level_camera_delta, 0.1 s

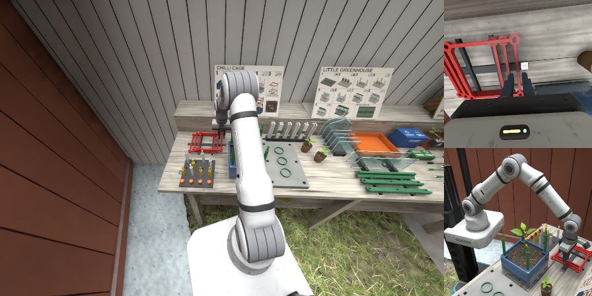R -1 654 688, 0 100 -1, 100 0 -5, 17. Base. Head -18 48. Camera 735, 0 74 67, 100 0 0

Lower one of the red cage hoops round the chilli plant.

R500519499500499500500 E501500
